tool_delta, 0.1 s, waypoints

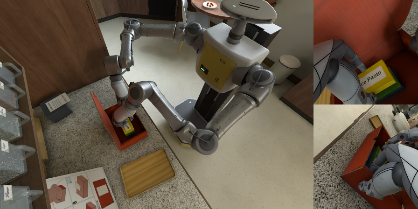R -200 698 432, -23 96 -17, 53 -2 -85, 0, tips 18 49 133, 17 68 135, 7 48 67, -11 46 60. L -167 666 302, 1 100 0, 86 -1 52, 30, tips 13 -19 134, 16 -82 135, 7 -48 68, -11 -46 60. Base. Camera 1647, 0 85 52, 100 0 0

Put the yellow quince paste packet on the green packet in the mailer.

R500502499500500499500t500533482i506466483m500500500r500499501 L500500525501501500485t499488498i501511499m500501502r500501500 B500500500
